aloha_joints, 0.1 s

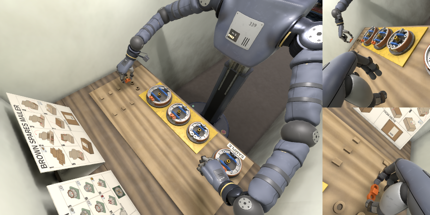R joints 7 58 -19 106 40 -56 28, 507 -376 100, 0 0 -100, 100 1 0, 21, tips 15 22 124, 15 71 126, 6 44 67, -10 41 60, -21 41 54. L joints 55 33 -41 46 98 -103 -113, 565 272 144, 1 -24 -97, 44 87 -21, 31, tips 15 -24 124, 24 -70 125, 7 -70 126, -10 -40 66, -22 -39 60. Torso joints 787. Base. Camera 806 239 800, -39 -40 -83, -75 66 3
[0.962, 0.574, -0.712, 0.800, 1.714, -1.792, -1.969, 0.33, 0.015, -0.024, 0.124, 0.024, -0.070, 0.125, 0.007, -0.070, 0.126, -0.010, -0.040, 0.066, -0.022, -0.039, 0.060, 0.122, 1.004, -0.332, 1.847, 0.691, -0.978, 0.488, 0.22, 0.015, 0.022, 0.124, 0.015, 0.071, 0.126, 0.006, 0.044, 0.067, -0.010, 0.041, 0.060, -0.021, 0.041, 0.054, 0.787, 0.000, 0.000, 0.000]

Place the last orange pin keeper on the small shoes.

[0.963, 0.574, -0.712, 0.798, 1.713, -1.793, -1.970, 0.33, 0.016, -0.023, 0.124, 0.024, -0.069, 0.125, 0.007, -0.070, 0.126, -0.010, -0.040, 0.065, -0.021, -0.039, 0.060, 0.166, 0.968, -0.406, 1.908, 0.717, -0.992, 0.397, 0.06, 0.015, 0.025, 0.124, 0.015, 0.065, 0.124, 0.006, 0.045, 0.066, -0.011, 0.042, 0.059, -0.021, 0.041, 0.054, 0.787, 0.000, 0.000, 0.000]
